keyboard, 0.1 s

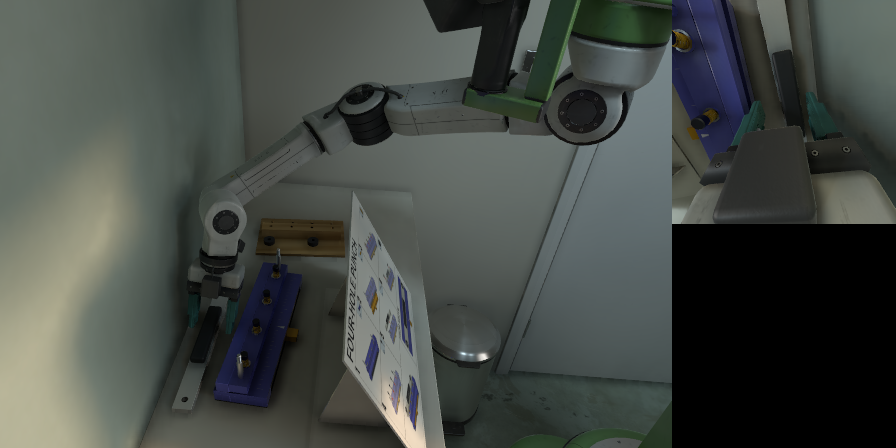R -202 719 676, -12 96 -25, -99 -10 8, 61. Base. Camera 769, 3 57 82, 100 -5 0

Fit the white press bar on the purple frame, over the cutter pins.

> f4
